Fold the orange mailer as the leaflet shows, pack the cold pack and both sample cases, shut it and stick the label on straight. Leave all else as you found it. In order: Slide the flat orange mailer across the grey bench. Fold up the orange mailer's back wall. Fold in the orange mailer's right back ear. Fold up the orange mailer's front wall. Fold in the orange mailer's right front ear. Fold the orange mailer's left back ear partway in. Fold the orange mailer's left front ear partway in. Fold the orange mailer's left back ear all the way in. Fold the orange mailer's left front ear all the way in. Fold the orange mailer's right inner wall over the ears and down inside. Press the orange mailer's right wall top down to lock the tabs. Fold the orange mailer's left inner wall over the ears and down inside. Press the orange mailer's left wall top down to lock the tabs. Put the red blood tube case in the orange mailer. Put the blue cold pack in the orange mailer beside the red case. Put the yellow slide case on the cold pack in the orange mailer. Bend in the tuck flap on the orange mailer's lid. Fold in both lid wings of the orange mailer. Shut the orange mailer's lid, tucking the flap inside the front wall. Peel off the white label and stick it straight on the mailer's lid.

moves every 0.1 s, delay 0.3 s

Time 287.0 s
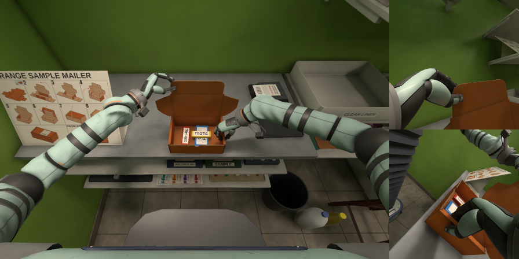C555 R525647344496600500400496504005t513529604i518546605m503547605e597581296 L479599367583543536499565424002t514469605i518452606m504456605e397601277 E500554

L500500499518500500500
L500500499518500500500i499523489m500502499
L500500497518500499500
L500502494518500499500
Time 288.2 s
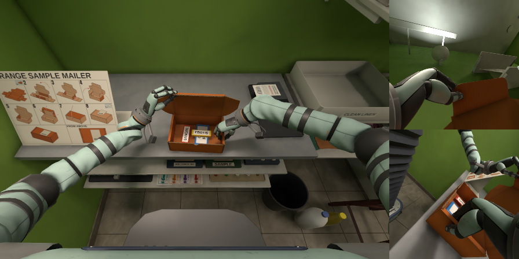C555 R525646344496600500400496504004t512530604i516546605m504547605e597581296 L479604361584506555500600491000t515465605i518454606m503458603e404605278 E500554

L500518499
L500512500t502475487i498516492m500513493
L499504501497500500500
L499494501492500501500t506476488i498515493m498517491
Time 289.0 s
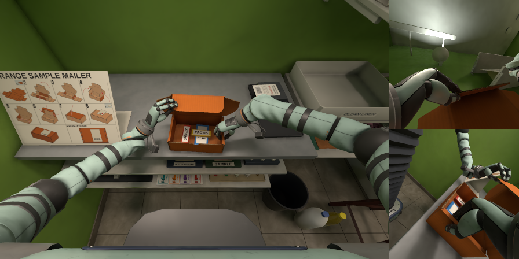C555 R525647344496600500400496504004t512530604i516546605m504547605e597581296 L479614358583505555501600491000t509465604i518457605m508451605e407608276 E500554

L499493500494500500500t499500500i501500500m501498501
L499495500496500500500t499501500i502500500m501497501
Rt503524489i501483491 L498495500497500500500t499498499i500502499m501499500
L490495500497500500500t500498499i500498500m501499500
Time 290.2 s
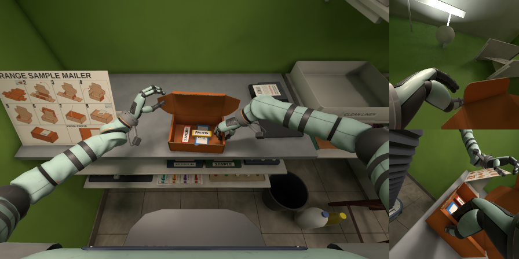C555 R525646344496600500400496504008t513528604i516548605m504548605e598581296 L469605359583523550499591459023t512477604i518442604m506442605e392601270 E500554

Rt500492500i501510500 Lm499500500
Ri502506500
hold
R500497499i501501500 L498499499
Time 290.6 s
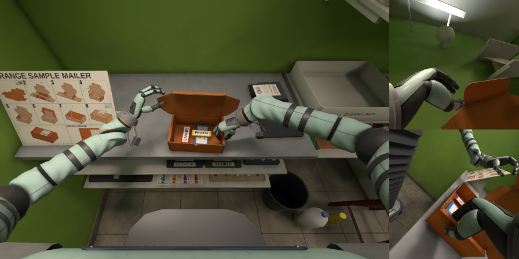C555 R525646344496600500400496504019t513523604i516554605m504554605e597581296 L469605359583523551499591459023t512479605i518443605m504443605e392601270 E500554

R500488499 L478500502
R501478499500501500500t500503500i500498500m500498500 L455502505499499500500
R504478501497507503500t500504500m500499500 L456504506494497498500
R507483502494514508500t501511498i500493499m500497499 L470505505488494496500
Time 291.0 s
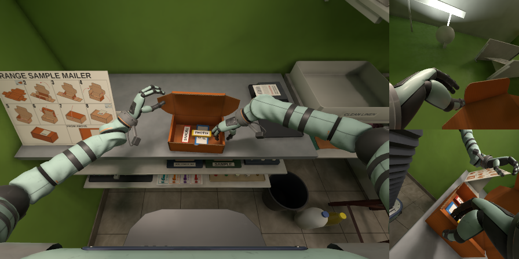C555 R525646344496600500400496504029t513518604i517560605m504560605e598580296 L468605359583523551499591459023t512478605i518443605m503443605e392601270 E500554

R512487504492519511500t500501500i500499500m499500500 L486506505481491494500
R515490504491522513500t501509498i500494499m500496499 L499507505476489493500
R516491504490524513500t500497501i500501501m500500501 L506507504475488493500
R516491504490524513500t500502500i500498500m500499500 L507507504475488493500
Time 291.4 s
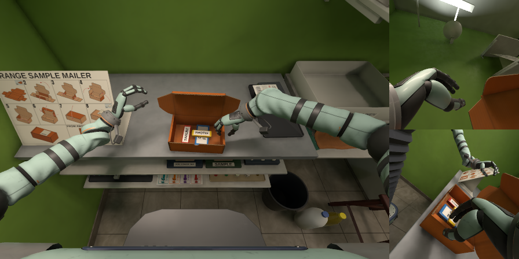C555 R527638345491599496402491515023t513523604i517557605m504559605e602577294 L452608361581525552504587451023t512478605i518443605m503443605e385595267 E500554

R514492504491524513500t499495501i500502500 L505507504475488493500
R514492505490524513500e513499484 L503508504474488492500
R514491504490524513500i500502500e513496485 L501509504473487492500
R514491504491524513500e513496485 L501510505473487493500e557515504
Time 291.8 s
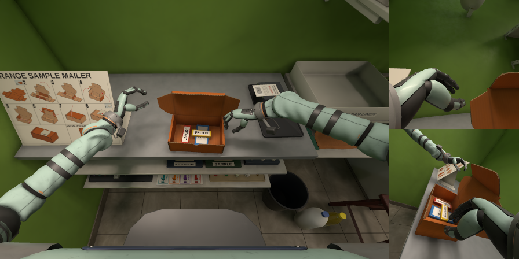C555 R532634347469594489416478550018t513525604i517555605m504557605e609578287 L452612364576537554523562425023t512478605i518443605m503443605e392607258 E500554

R514492503491524513500 L501510505474486493500e530504513
R512492503490524513500 L501508505475487493500e512498518
R511492503490524513500 L500503503484492496500e504497514
R511491503490524513500
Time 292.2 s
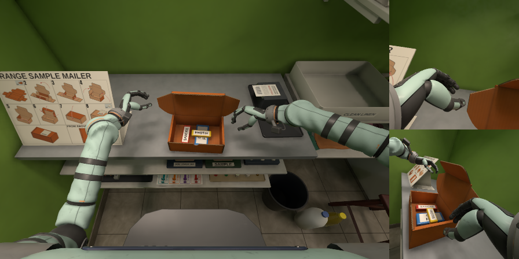C555 R537630350447584491446475580022t513522604i517556605m503557605e614577280 L453617367572549549543524413023t512478605i518443605m503443605e422622254 E500554

R511491502490524513500 L499499499499499500500
R512490502491524513500
R513490504491523513500
R511491508491522511500
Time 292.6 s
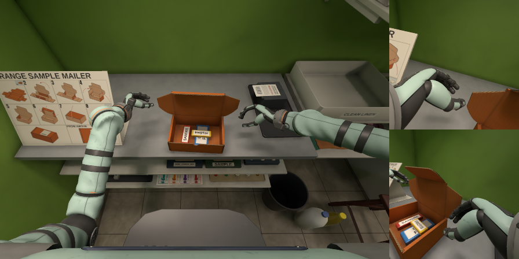C555 R543627352429571502484482597022t513522604i517556605m503557605e619569277 L453619368569556546555500416023t512478605i518443605m503443605e425621259 E500554

R506489524494515507500
R500487540497506503500
R497491530499502501500
R498496511
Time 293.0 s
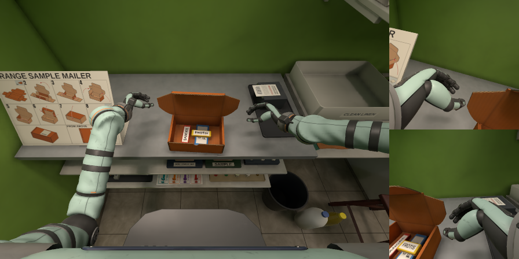C555 R548623355421557520522497598022t513522604i517556605m503557605e620558281 L453619368569556546555500417023t512478605i518443605m503443605e426621259 E500554

hold
R500497497
hold
hold
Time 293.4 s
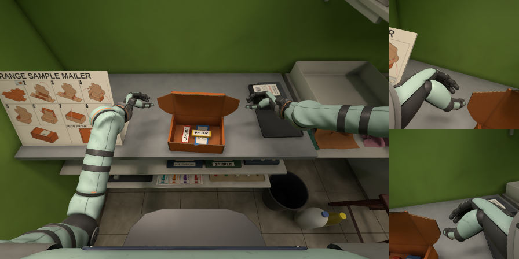C555 R548620366420556523528500596022t513522604i517557605m503557605e616557286 L453620368569556546555500417023t512478605i518443605m503443605e426621259 E500554

L499499500
L498499501
R499499499
hold
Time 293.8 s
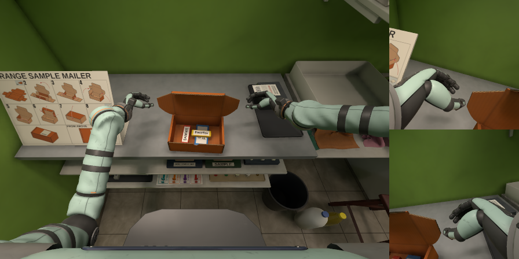C555 R548619367420556523528500596022t513522604i517557605m503557605e616556287 L453619368569556546555500417023t512478605i518443605m503443605e426621259 E500554

hold
R500499497506500504500e505527485
R501500495512501509500
R503500494515502511500
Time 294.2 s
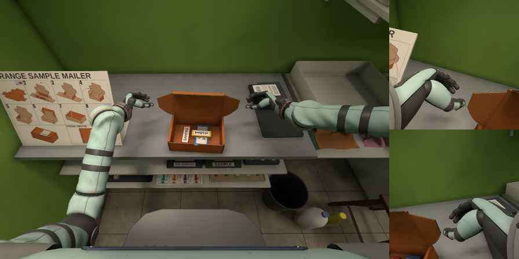C555 R548619366420556523528500596022t513522604i517557605m503557605e616556287 L453620368569556546555500417023t512478605i518443605m503443605e425621259 E500554

R504499495515503510500e494563462
R506500496512503509500e489552468
R504501497510502508500e491529484
R501501498508499507500e498502502
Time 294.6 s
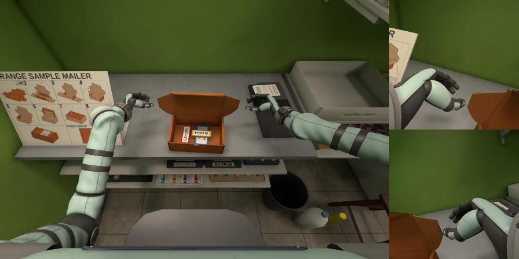C555 R549620365415541532530487595022t513522604i517557605m503557605e618574276 L453620368569556546555500417023t512478605i518443605m503443605e425621259 E500554

R498500499504494506500
R498499501498493502500
R497497502492497494500
R493496503489499489500e498510492
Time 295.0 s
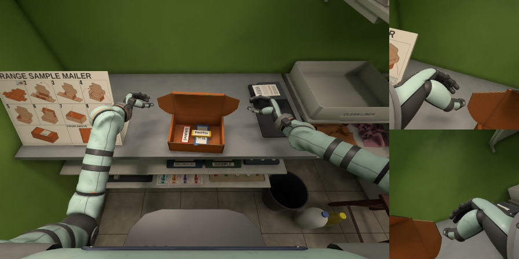C555 R550620365412528538532479592022t513522604i517557605m503557605e615586270 L453620369569556546555500417023t512478605i518443605m503443605e425621260 E500554

R490495501488499488500e486537481
R494496500487500488500e478544482 L502498498e497499502
R496497500488501489500e482527495 L508499500e494499504
R492498503491501490500e488511506 L513499502500501500500e494497506
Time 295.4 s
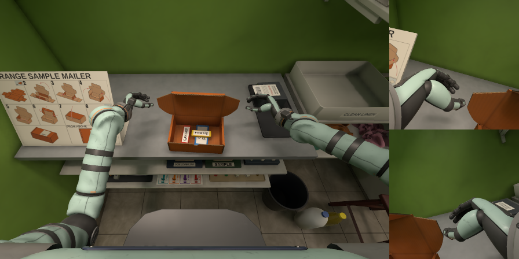C555 R548620366412539528525488596022t513522604i517557605m503557605e616584271 L453620368569556546555500417023t512478605i518443605m503443605e425621259 E500554

R486499504495501494500 L515499502e494497506
R481498502 L514498502e497497506
R479498500 L514499501e500498505
R483498499 L512498499e499498505
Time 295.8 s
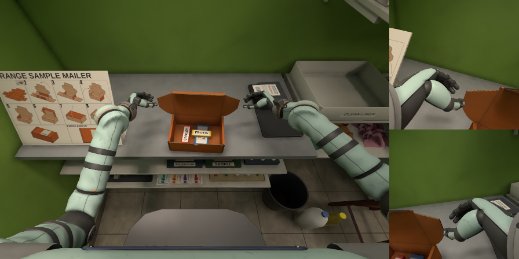C555 R545619367419555521525499597022t513522604i517557605m503557605e609596269 L457620369569556545554500416023t512478605i518443605m503443605e424620261 E500554

R491498498 Le499499503
L501498499
hold
hold
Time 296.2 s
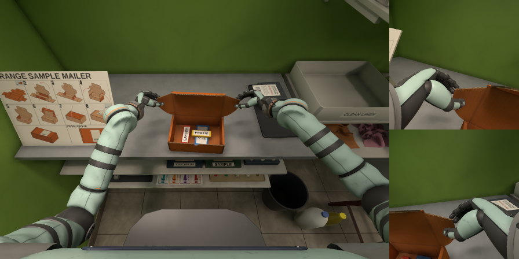C555 R538619367420556521526500597022t513522604i517557605m503557605e603600271 L463620370569556545554500416023t512478605i518443605m503443605e423619263 E500554

Rt500505500i500496500m500496500 L499499498t500494500i500505500m500505500
R499499498 L499499498500499500500
Rt500505500i500496500m500496500 Lt500494500i500505500m500505500
Rt500504500i500496500m500496500 Lt500494500i500506500m500505500
Rt500504500i500496500m500496500 Lt500494500i500505500m500505500
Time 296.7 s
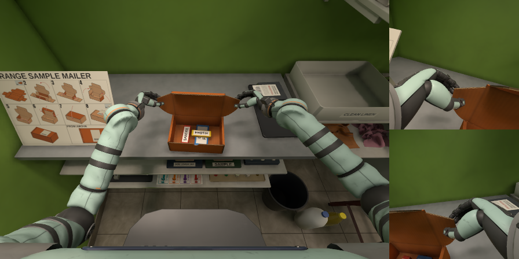C555 R537619367420556521526500597018t513524604i517555605m503555605e602601271 L463620369569556545555500416018t512476605i518445605m503446605e423619263 E500554

R499498498500501500500t500504500i500495500m500496500 L500499498500498500500t500494500i500506500m500506500
R498498496500507500500t500504500i500495500m500496500 L501499496500493500500t500494500i500506500m500501500e510503495
R498499494500513500500t500504500i500495500m500496500 L502498493500488500500t500498499i500505500m500502499e515505492
R498499494500516500500t500504500i500495500m500501500 L503499490500485500500t501488495i499506497m501506497e519506490
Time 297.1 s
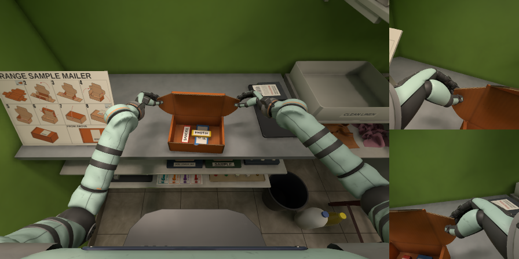C555 R537620367420556521526500597008t513529604i517550605m503550605e603601271 L463620369569556546555500417005t513469605i518452606m503451606e424620263 E500554

R498498494500517500500t500505500i500495500 L504499489501484500500t503477489i498513493m501510495e520505490
R498498494500518500500t501510496i500494497m500496498 L506498487501487500500t505470484i498517490m501512494e516504490
R497499495500518500500t503519491i499487493m500490496 L508499486500491500500t505472485e510503491
R497499495500518500500t504527484i498482489m501487494 L510499487500495500500t506474486e503501495
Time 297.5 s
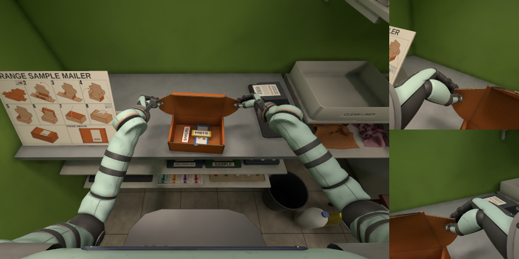C555 R537619366425556536544500590002t513533605i518545606m503549605e595609265 L464620367559556558570500428000t512467605i518456605m504452606e430622260 E500554

R496498494500518500500t505526486i498483491 L512498488t506475487m500513494e497500498
R494499493500517500500m501487494e466511491 L515498489e495499501
R492499491500517500500t506523488i498482491e473507494 L517499491500500500500e497499503
R490499488501515500500i498481490e477505494 L519499494500497500500e503499506
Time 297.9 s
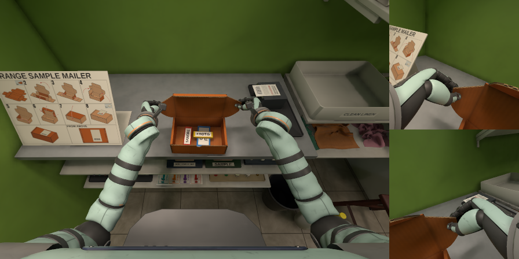C555 R537620364438556555566501575000t511536603i518544605m504549605e579619259 L467620362552556565578500438000t512463603i518455605m505452606e434623256 E500554

R488499487501513500500e482504494 L518499496500495499500t503474486i498518490m499508496e507499507
R486499487500508500500e490502497 L512498497
R483499488500503500500e497500500 L506498498500500500500
R481499490e501499503 L503498499t502472485i499518491m499506497
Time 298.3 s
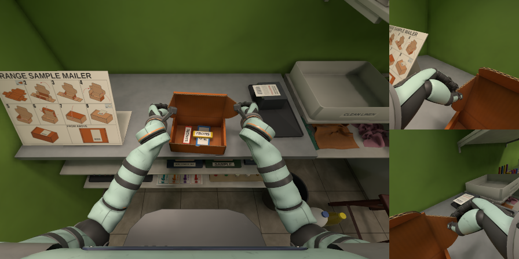C555 R536619361453556568582500557000t512537603i517545605m504548605e567623255 L474620359549556567581500441000t515466604i518455605m505456604e434623257 E500554

R480499492500500500500m500492496e500499505
R479499495500502500500t503526486m500494497e490500505
R479499498500504500500e480500504
R484499499
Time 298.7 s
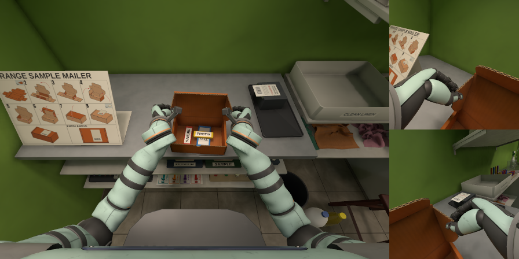C555 R529619356458556571586500551000t514534604i517545605m504544604e565623254 L475620359547556568582501443000t515466604i517455605m504456604e435622258 E500554

R489499499 Lt501473485i499519491m500506497
hold
hold
R495503492500498502500t500525487i499479490m500494497 L504503492501503499500t499474486i499519491m501506497e489501497
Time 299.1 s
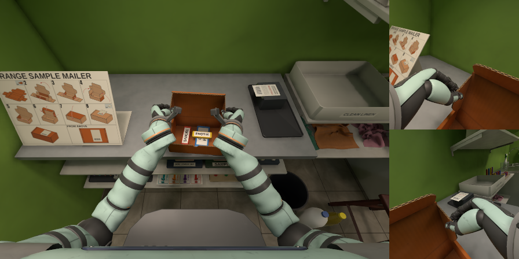C555 R524619356462556574589499546000t516535604i517547606m504545604e559623255 L475620359547556569582501443000t515465604i517453605m504455604e435623258 E500554

R494507485501498502500t500524488i499480491 L504507485502504498500t498475487m501505497e479501493
R494510482503498502500t499523488m500495498 L503511482502504497500t498476488i499518491e481501488
R494512482504498503500t499522489i498481491 L503513482502503496500t498477489i499518492e486501484
R494514484504497503500 L503515484503503496500t498478489
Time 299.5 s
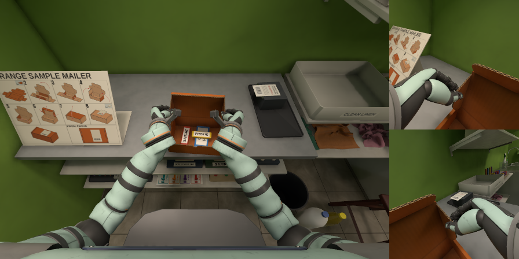C555 R524620353463555575589500545000t515535604i518547606m503545604e558623254 L474620356547555569582502443000t515465604i517452606m503455605e433623256 E500554

R495516487503497503500 L503516486504503496500
R495518488503497504500 L502518489503502496500
R495519490504497504500t500521490 L501520491503502497500t500479490
R496521492504497503500e513500492 L501521492503503497500
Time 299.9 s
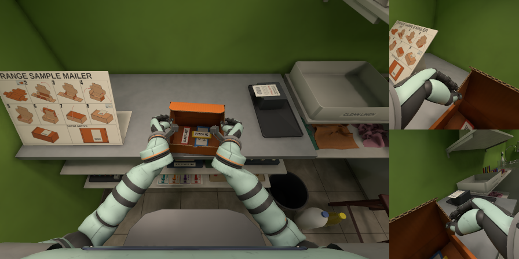C555 R524625347461548579589499545000t514535604i519548606m503546605e562625246 L474626350550548572582501442000t513464604i517451606m504453605e427624250 E500554

R497521494503496502500 L500521494502504497500e494500487
R500521496501495502500 L499521496501504497500e497500487
R502520497500495502500t501517493i497485494m501495498e509498493 L498519497500505498500e498500489
R502514498t500507498i499495499m500499500e505500494 L499513499
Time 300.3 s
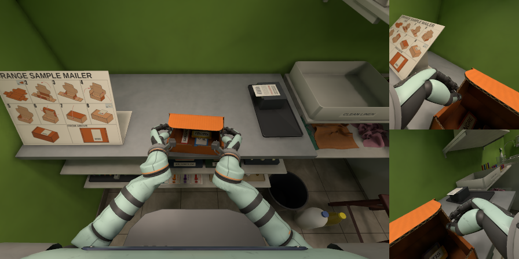C555 R523632342459540582589499545001t513534604i519548606m503546605e566624240 L474633346553541574581501442001t512465604i518451606m504452605e425624244 E500554

Rt500501499i501501500m500501500e504500498 Lt502477490i499519491
Rt499500499i502503500m499502500 L500503501499502500500
Rt498500499i501503500m500504500 L500503501
Rt498500499i500503500m500504500
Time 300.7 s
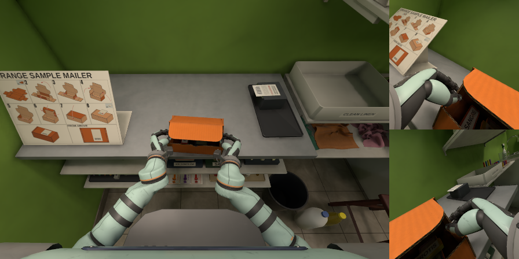C555 R524638340456538581588500548003t514531605i518547606m503546605e569624238 L473638344556539573579501439001t511467604i518452606m504453605e425624239 E500554

Rt498497500i500506500m500506501
Rt498490500i499510500m500510501
Rt499487499i499510499m500510500
Rt499487499m501508499
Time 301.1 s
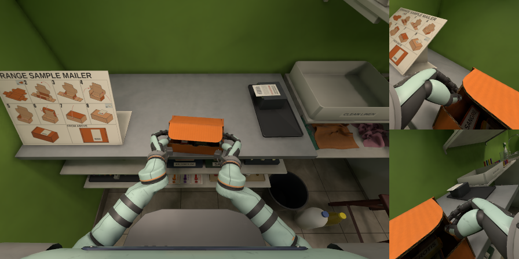C555 R524639340455539580587500549009t514528604i519551606m503550605e569624237 L473638344556538573579501439001t511467604i516453605m504453605e425624238 E500554

Rt500491499m501504500
Rt500499500
Rt501503501
Ri499500500
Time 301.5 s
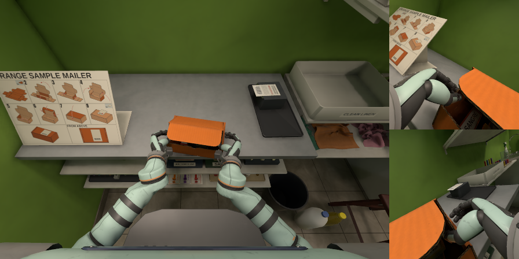C555 R524639340454539580587500550033t512515604i518561605m503560605e570624237 L473639344556539573579501439000t511466604i516454605m504454605e424624238 E500554

hold
R501499500t500502500
R502498499 Lt503477489i501518491m500506497
R503496495e498500490
R503494488t500502500e494500481
